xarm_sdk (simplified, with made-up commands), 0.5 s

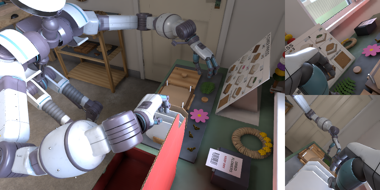R 826 -187 204, 19 42 -89, -8 91 41, 19, tips 23 52 151, 30 91 155, 6 91 154. L 889 276 106, 24 -10 -97, -88 39 -26, 46, tips 22 -25 153, 30 -91 155, 6 -91 155. Base. Camera 1015 -611 740, -38 64 -67, 89 45 -7
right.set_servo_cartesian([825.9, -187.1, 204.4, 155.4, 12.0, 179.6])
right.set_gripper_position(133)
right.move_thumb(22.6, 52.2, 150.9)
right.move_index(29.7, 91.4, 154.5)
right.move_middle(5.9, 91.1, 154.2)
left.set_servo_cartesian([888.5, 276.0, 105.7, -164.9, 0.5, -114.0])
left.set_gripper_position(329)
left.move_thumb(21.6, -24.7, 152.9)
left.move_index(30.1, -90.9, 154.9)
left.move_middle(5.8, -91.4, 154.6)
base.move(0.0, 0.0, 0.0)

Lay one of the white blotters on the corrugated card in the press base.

right.set_servo_cartesian([824.5, -184.7, 187.9, 155.4, 11.7, 180.4])
right.set_gripper_position(84)
right.move_thumb(24.0, 59.5, 149.3)
right.move_index(29.7, 91.7, 154.6)
right.move_middle(5.9, 90.3, 154.1)
left.set_gripper_position(332)
left.move_thumb(21.6, -24.9, 152.9)
left.move_index(30.1, -91.3, 154.8)
left.move_middle(5.9, -91.9, 154.6)
base.move(0.1, -0.1, 0.0)
